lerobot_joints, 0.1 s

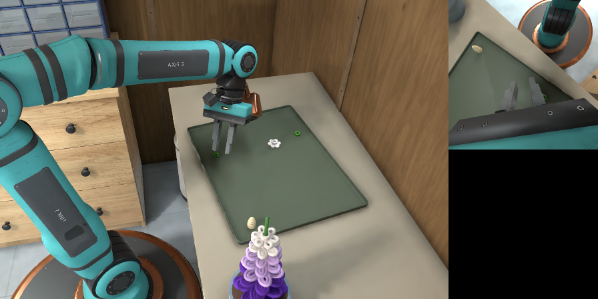R joints -16 -15 123 -13 94 -27, 410 49 96, -29 -31 -90, -71 70 -2, 25. Camera 129 -660 785, 28 68 -67, 93 -38 -1
{"j1.pos": -16.1, "j2.pos": -14.7, "j3.pos": 122.8, "j4.pos": -12.9, "j5.pos": 93.7, "j6.pos": -27.2, "grip.pos": 22}

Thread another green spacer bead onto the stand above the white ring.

{"j1.pos": -21.9, "j2.pos": -11.6, "j3.pos": 123.8, "j4.pos": -10.1, "j5.pos": 90.5, "j6.pos": -21.0, "grip.pos": 22}
